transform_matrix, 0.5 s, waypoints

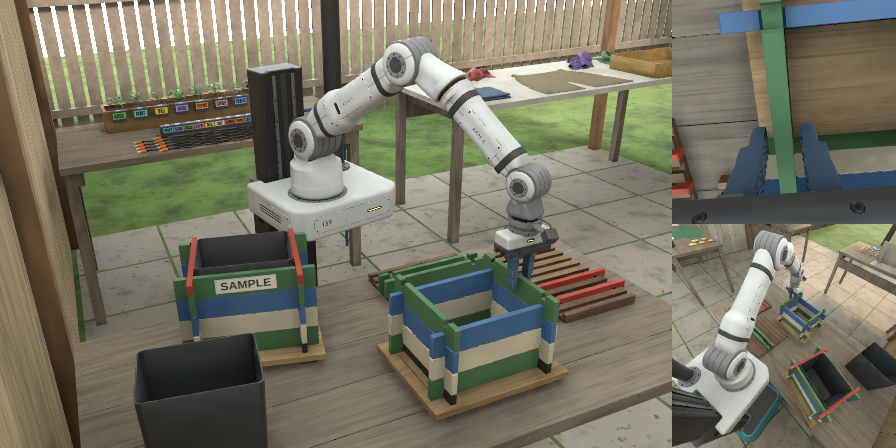R 690 113 190, 0 0 -100, -18 -98 0, 24. Base. Camera 1488 -856 880, -77 49 -41, 55 83 -3
matrix: 0.983 -0.182 -0.001 0.690 -0.182 -0.983 0.001 0.113 -0.001 0.000 -1.000 0.190; gripper: 0.024
base: 0.000 0.000 0.000

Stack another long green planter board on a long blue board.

matrix: 0.983 -0.182 -0.001 0.688 -0.182 -0.983 0.002 0.114 -0.002 -0.002 -1.000 0.224
